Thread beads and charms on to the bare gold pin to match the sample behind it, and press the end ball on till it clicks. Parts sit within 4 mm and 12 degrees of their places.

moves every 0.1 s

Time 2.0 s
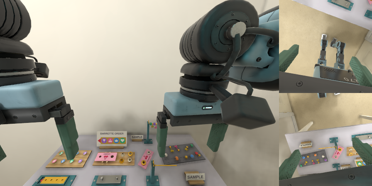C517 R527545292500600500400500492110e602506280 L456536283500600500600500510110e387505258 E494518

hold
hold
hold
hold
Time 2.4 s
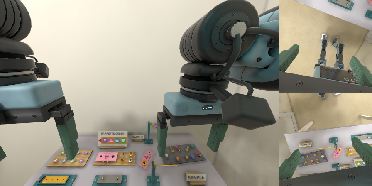C517 R527545292500600500400500492110e603506281 L456536283500600500600500510110e387505258 E494518

hold
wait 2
E499501
E483513
E454534
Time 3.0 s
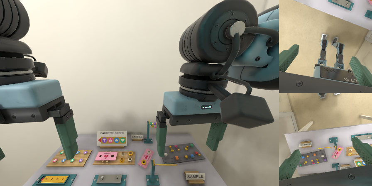C517 R526544293500600500400500490110e602506283 L455536283500600500599500512110e387505256 E493518

E423558
E403573
E403573
E425556
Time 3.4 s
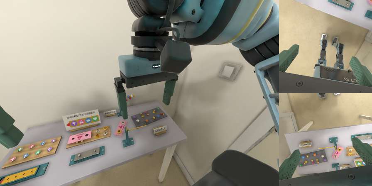C533 R502539299500600500410500456110e576500317 L439530265500600500589500546110e384500216 E472534

hold
hold
hold
hold
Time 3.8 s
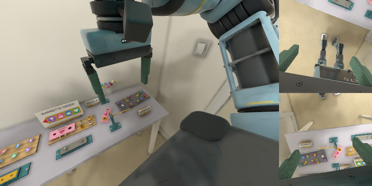C539 R492537300500600500418500443110e563498329 L435528257500600500581500558110e388498201 E463540

hold
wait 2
R501506509500504500460
R502514519500508500460
R504523530500513500460
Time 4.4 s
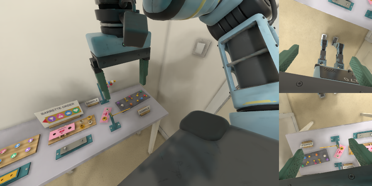C539 R492540304500600500415500448089e564500330 L435528257500600500581500559110e388498201 E463540

R505529539500517500460
R506533545500519500460e518520509
R506534547500519500472e517519507
R506534547500520500500
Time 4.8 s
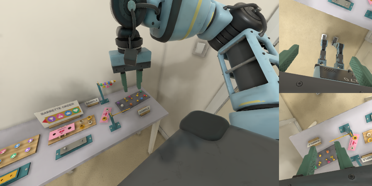C539 R495554323500600499404500473032e571509334 L435528257500600500581500559110e388498200 E463540

R505535547501520500500
R505534548501520500500
R506535548500521501500
R506535547500521501500
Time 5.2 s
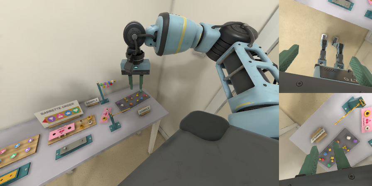C539 R498567341500600499400500500032e576518337 L435528257500600500581500559110e388497200 E463540

R506534547501520500500e501513504
R505534547501520500500
R505534548501520500500
R505535548500520500500
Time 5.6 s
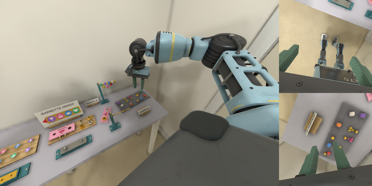C539 R502585365500600500406500535032e575526339 L435528257500600500581500559110e388498201 E463540

R505535548500520500500
R504534547501520500500
R504534546501520500500
R504532544501519501500
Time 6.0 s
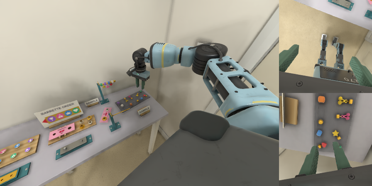C539 R505601386501600499421501562032e567534342 L435528257500600500581500559110e388498201 E463540

R503529540501517501500
R502521529500512500500
R500513518500508500500
R499505509
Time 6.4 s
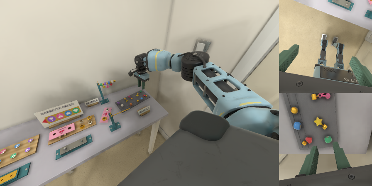C539 R507611399501600499435501576032e558541343 L435528257500600500581500559110e388498200 E463540

hold
hold
hold
R498507500
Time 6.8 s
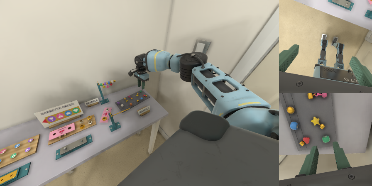C539 R507611400500600500436500576032e557541343 L435528257500600500581500559110e388498201 E463540

R497515500500501501500
R497520499
R498519500
R499517500
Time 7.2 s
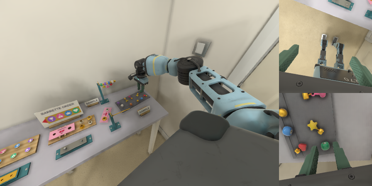C539 R506619399499600500436500577032e556545343 L435528257500600500581500559110e388498201 E463540

R500512500
R500507500
R500502500e499498500
Re499497500
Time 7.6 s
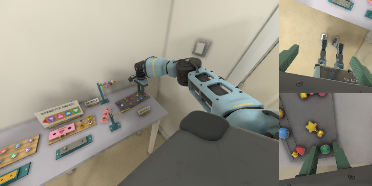C539 R506622399499600500436500577032e555547343 L435528257500600500581500559110e388498201 E463540

hold
R500500500500500500482
hold
R500500500
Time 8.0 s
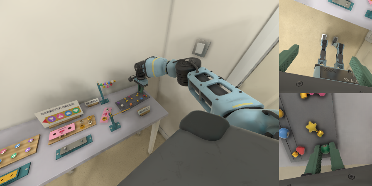C539 R506622399499600500436500577018e555546343 L435529257500600500581500559110e388498201 E463540

R500500500500500500493
R500498500
R500487497
R500476492500501500500
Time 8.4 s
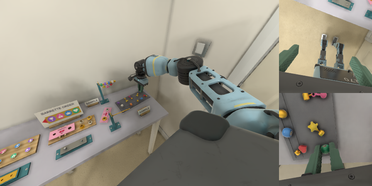C539 R506618398499600500436500577017e556545343 L435529257500600500581500559110e388498200 E463540

R498475478499502500500
R496480463499503500500
R496482452500504500500
R495483443499505500500e527481496
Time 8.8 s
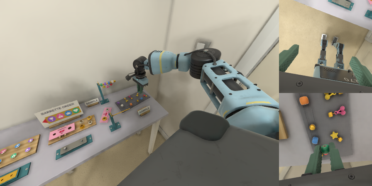C539 R504609381499600500440499580017e567537342 L435529257500600500581500559110e388498201 E463540

R494485437499506500500e523482495
R493486433499506500500
R493486433499506500500
R492486437499506500500
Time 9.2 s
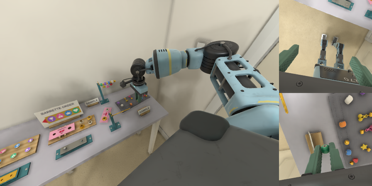C539 R500602353498600500448499585017e575530340 L435528257500600500581500559110e388498201 E463540

R489489447499505500500
R485494465e487492502
R485498482e485494501
R491500493e491498501
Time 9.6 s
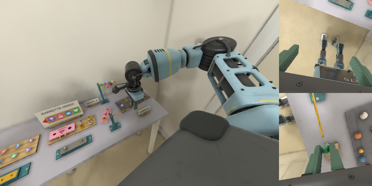C539 R494600340498600499451500587017e571527340 L435529257500600500581500558110e388498201 E463540

Re497500501
hold
hold
R499500500
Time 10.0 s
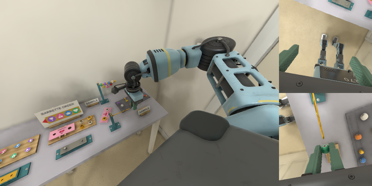C539 R494600339498600499451500587017e570527340 L435529257500600500581500559110e388498201 E463540

R497500499
R496500498500501500500
R495500497
R495500497
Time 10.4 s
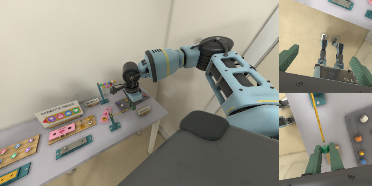C539 R492600338498600499451500587017e569527341 L435529257500600500581500559110e388498201 E463540

R495500498
R495500498
R496499498500501500500
R496499498
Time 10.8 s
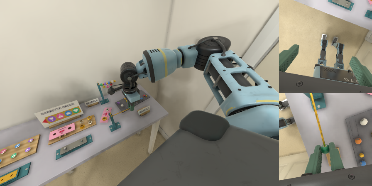C539 R490600338498600499452500588017e567527341 L435529257500600500581500559110e388498201 E463540

R495500497
R495500497
R495500497
R495500498
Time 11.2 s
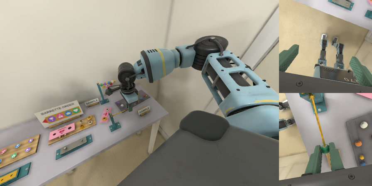C539 R488600336498600499452500588017e564527341 L435529257500600500581500559110e388498201 E463540

R496500498
R496500497
R495500497
R496500498
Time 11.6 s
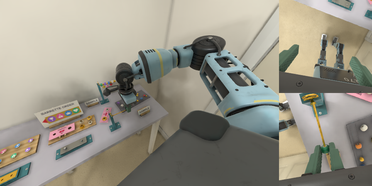C539 R486600335498600499452500588017e562527341 L435529257500600500581500559110e388498201 E463540

R498500499
hold
hold
R500500500500500500531
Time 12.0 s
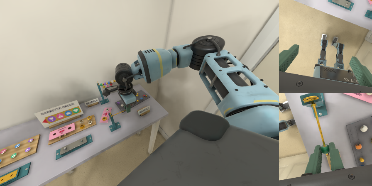C539 R486600335498600499452500588018e562527341 L435529257500600500581500559110e388498201 E463540

hold
hold
hold
hold
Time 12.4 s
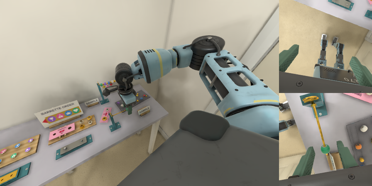C539 R486600335498600499452500588048e562527341 L435529257500600500581500559110e388498201 E463540

R505493505500501500500
R511486513500502500500
R517488529500507500500e520495497
R522495545500513500500
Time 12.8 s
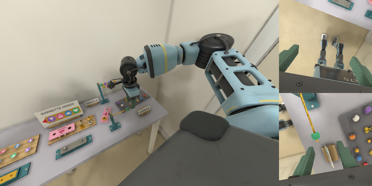C539 R492595344498600499459500591048e567525340 L435528257500600500581500559110e388497201 E463540

R521505556500517499500
R516513559500519499500
R511521559500521499500
R506526557501521500500
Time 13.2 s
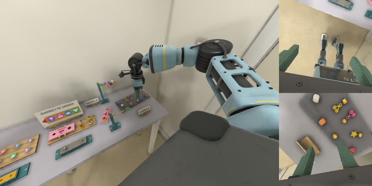C539 R499601370499600499488501599048e570529341 L435528257500600500581500559110e388497200 E463540

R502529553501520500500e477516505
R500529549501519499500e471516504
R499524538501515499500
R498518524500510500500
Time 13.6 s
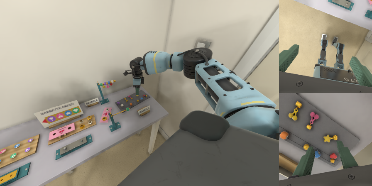C539 R500613388500600499513501599048e560537343 L435528257500600500581500559110e388498200 E463540

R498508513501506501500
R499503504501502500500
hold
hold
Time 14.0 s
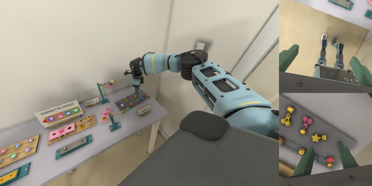C539 R499614390500600500516500599048e557539343 L435528257500600500581500559110e388498201 E463540

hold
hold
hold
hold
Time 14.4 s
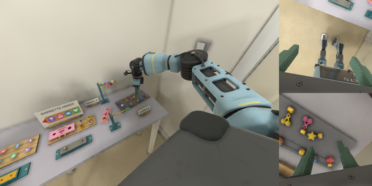C539 R499614390500600500516500599048e557539343 L435528257500600500581500559110e388498201 E463540

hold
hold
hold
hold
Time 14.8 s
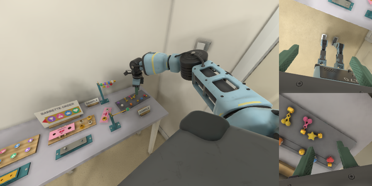C539 R499614390500600500516500599048e557539343 L435528257500600500581500559110e388498201 E463540

R495500496
R490500491500501500500
R488500490
R491500493500501500500
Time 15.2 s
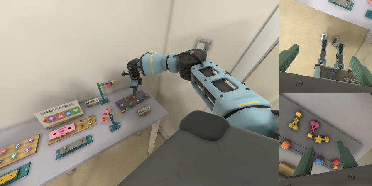C539 R495614387500600500517500599048e556539343 L435528257500600500581500559110e388498201 E463540

R495500496
hold
hold
hold
